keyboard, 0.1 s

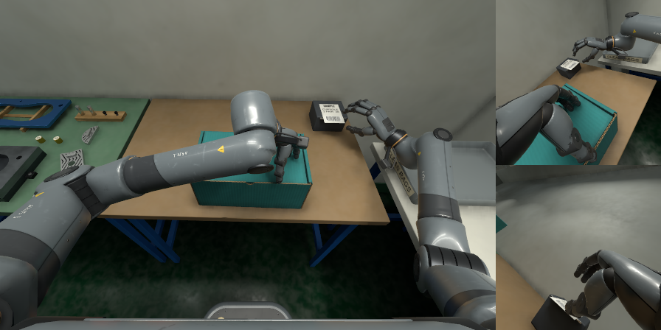R 349 473 570, -52 50 70, -30 -87 40, 46, tips 16 15 124, 26 78 125, 6 78 125, -15 78 121. L 99 430 338, 15 97 -19, -46 -11 -88, 82, tips 17 3 124, 28 -95 125, 6 -96 125, -17 -96 121. Base. Head 0 52. Camera 598, 0 79 62, 100 0 0

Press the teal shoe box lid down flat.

R> f7
